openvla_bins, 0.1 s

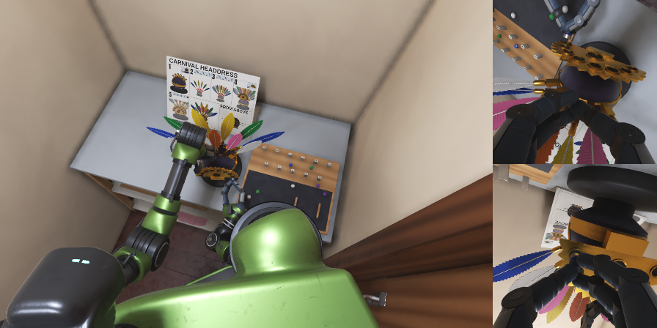R -55 80 1181, -6 -91 41, -94 19 29, 0, tips 0 -6 144, 12 11 147, -12 3 145. L -140 -28 1108, 38 16 91, -90 28 33, 0, tips 0 4 145, 12 -5 146, -12 -5 146. Base. Camera 2022, 0 -42 -91

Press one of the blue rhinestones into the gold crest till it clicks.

128 128 128 128 128 128 0 128 128 128 128 128 128 128 128 128 138 130 133 121 128 134 0 128 128 128 128 128 128 128 128 128 128 128 128
